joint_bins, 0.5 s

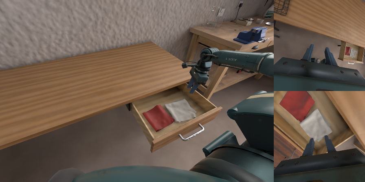R joints 86 83 -102 78 -81 72 -66, 402 -556 846, 4 11 -99, 86 -52 -2, 36. L joints 146 81 -115 129 -77 80 50, 387 282 1122, 47 -22 -85, -4 -97 23, 38. Torso joints 371. Base. Head -29 43. Camera 102 -40 1304, 64 -35 -68, -48 -88 0

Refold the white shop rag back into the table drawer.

131 107 98 97 136 109 63 83 127 128 130 128 128 129 128 89 127 128 128 128 128 128
